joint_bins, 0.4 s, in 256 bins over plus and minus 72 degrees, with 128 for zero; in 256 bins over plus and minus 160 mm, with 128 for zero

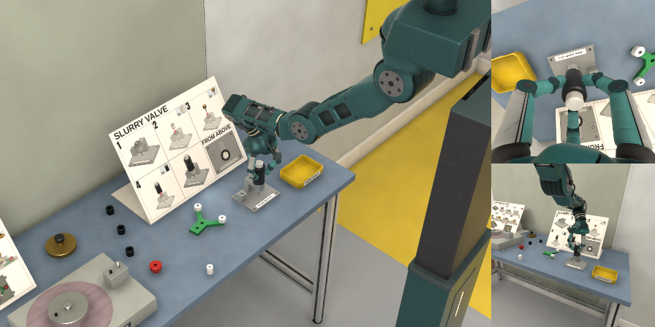R joints 2 37 44 -27 -111 -45, 513 -56 112, 0 2 -100, 76 65 1, 30, tips 0 -22 151, 21 12 152, -20 12 152. Torso joints 835. Base. Camera -454 1200 1497, 48 -59 -65, -78 -63 0

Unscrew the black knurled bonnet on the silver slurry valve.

124 106 166 111 164 51 26 128 128 128 128 128 128 128 128 128 128 128 128 128
